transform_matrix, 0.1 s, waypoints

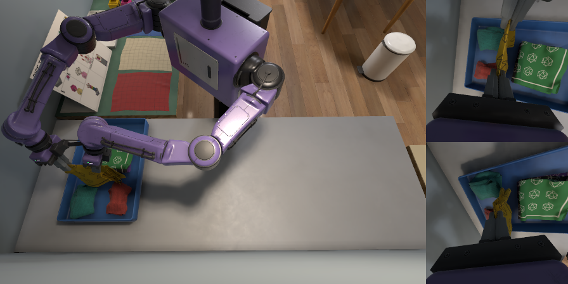R 685 -143 983, 11 28 -95, -75 -61 -27, 5. L 615 -58 981, 41 -9 -91, -72 -64 -26, 7. Base. Camera 519 434 1757, -30 -29 -91, -67 75 -1
right matrix: 0.652 -0.750 0.111 0.685 -0.744 -0.605 0.285 -0.143 -0.146 -0.268 -0.952 0.983; gripper: 0.005
left matrix: 0.557 -0.722 0.410 0.615 -0.762 -0.641 -0.091 -0.058 0.328 -0.262 -0.908 0.981; gripper: 0.007
base: 0.000 0.000 0.000

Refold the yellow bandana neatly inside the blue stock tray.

right matrix: 0.654 -0.745 0.130 0.674 -0.743 -0.600 0.297 -0.153 -0.143 -0.290 -0.946 0.963; gripper: 0.000
left matrix: 0.550 -0.716 0.430 0.604 -0.766 -0.637 -0.080 -0.068 0.332 -0.286 -0.899 0.961; gripper: 0.006
